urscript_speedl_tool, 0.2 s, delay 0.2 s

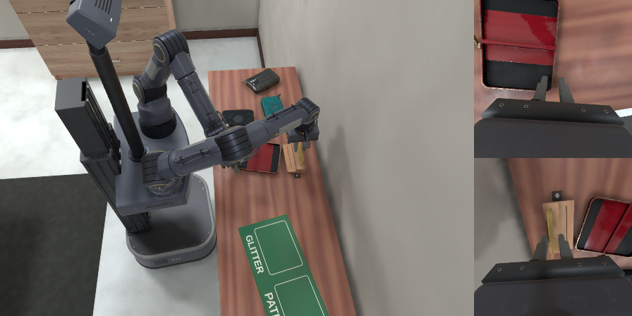R 252 1129 783, 6 100 1, -100 6 -8, 22. L 9 1184 731, 34 94 -6, -16 0 -99, 22. Base. Camera 1210, 1 84 55, 100 -1 0

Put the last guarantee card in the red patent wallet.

speedl(in_tool([0.000, -0.001, 0.002, 0.00, 0.00, 0.00]), a=5) # right
rq_move(250) # right
speedl(in_tool([0.000, 0.001, 0.002, 0.00, 0.00, 0.00]), a=5) # left
rq_move(249) # left
set_base([0.000, 0.000, 0.00])
